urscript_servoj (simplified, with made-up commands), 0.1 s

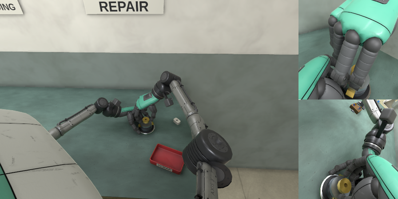R joints 79 17 -60 43 96 -84 -78, 613 -91 65, 0 -1 -100, -13 99 -1, 36, tips 15 21 124, 24 72 125, 6 72 125, -10 40 66, -22 40 59. L joints 69 7 -65 39 109 -49 -11, 616 -82 14, -37 -60 -71, -85 52 0, 47, tips 15 -6 124, 15 -91 126, 6 -45 63, -10 -43 56, -22 -42 51. Torso joints 241. Base. Camera 41 -168 687, 75 8 -66, 8 -100 -2
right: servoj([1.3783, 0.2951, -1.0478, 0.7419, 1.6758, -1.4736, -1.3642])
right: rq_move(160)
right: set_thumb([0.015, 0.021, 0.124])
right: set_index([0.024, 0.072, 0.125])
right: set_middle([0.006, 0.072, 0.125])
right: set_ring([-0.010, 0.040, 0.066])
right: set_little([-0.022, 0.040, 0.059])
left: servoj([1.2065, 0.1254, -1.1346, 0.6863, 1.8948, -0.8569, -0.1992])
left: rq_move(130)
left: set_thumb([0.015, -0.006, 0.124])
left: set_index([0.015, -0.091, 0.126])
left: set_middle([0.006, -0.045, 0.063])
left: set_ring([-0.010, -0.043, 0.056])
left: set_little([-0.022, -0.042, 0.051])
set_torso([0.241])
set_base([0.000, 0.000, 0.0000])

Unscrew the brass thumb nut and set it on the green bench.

right: servoj([1.3049, 0.4798, -1.0885, 1.0910, 1.6111, -1.2273, -0.9032])
right: rq_move(159)
right: set_middle([0.006, 0.073, 0.125])
right: set_little([-0.021, 0.040, 0.059])
left: servoj([1.2056, 0.1259, -1.1343, 0.6857, 1.8953, -0.8572, -0.2002])
left: rq_move(170)
left: set_thumb([0.017, -0.033, 0.121])
left: set_index([0.017, -0.064, 0.125])
left: set_middle([0.006, -0.044, 0.063])
left: set_ring([-0.011, -0.042, 0.056])
left: set_little([-0.021, -0.042, 0.050])
set_base([0.000, 0.000, -0.0001])
